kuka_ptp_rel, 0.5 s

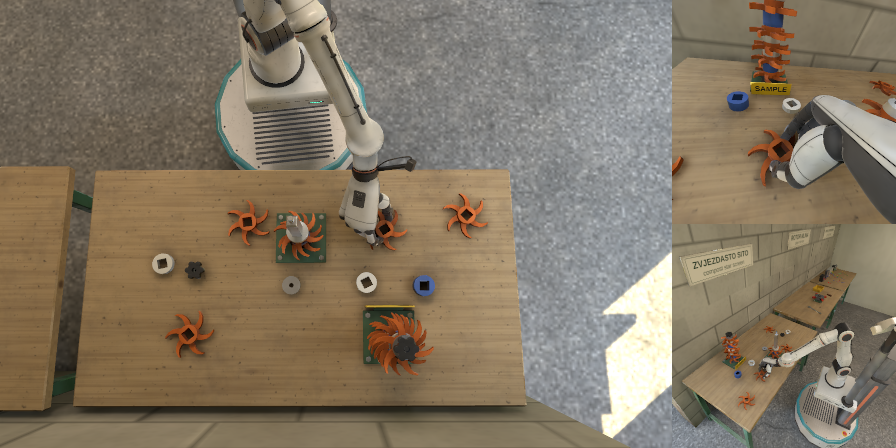R joints -29 10 123 -78 24 125, 618 253 23, 22 38 -90, 86 -51 0, 24, tips 21 36 176, 23 100 178, 9 61 96, -14 57 87, -30 57 78. Torso joints 311. Base. Camera 800 103 1214, -17 2 -98, 11 99 0

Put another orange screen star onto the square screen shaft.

PTP_REL {A1 0.51, A2 -5.12, A3 -2.01, A4 13.23, A5 4.66, A6 -16.10}
GRIP(8.9)
SET_middle({middle_x 0.0, middle_y 1.1, middle_z -4.9})
SET_ring({ring_x -0.9, ring_y 1.4, ring_z -5.2})
SET_little({little_x -1.1, little_y 1.7, little_z -4.6})
